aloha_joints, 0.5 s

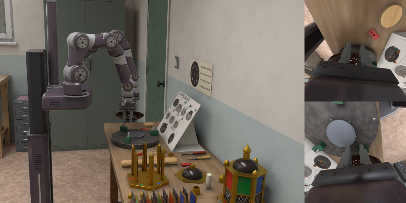R joints -23 6 70 83 32 17 -83, 356 -29 947, 4 18 -98, -97 25 1, 28. L joints 2 38 20 105 28 21 -134, 413 166 951, -4 -17 -98, 96 -27 1, 27. Torso joints 821. Base. Camera 61 -1857 1470, 23 95 -22, 97 -23 3
[0.040, 0.668, 0.353, 1.839, 0.488, 0.365, -2.345, 0.29, -0.393, 0.105, 1.224, 1.445, 0.555, 0.297, -1.448, 0.29, 0.821, 0.000, 0.000, 0.000]

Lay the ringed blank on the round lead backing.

[-0.204, 0.645, 0.392, 1.844, 0.733, 0.308, -2.153, 0.29, -0.091, 0.101, 1.279, 1.331, 0.476, 0.431, -1.833, 0.29, 0.821, 0.000, 0.000, 0.000]
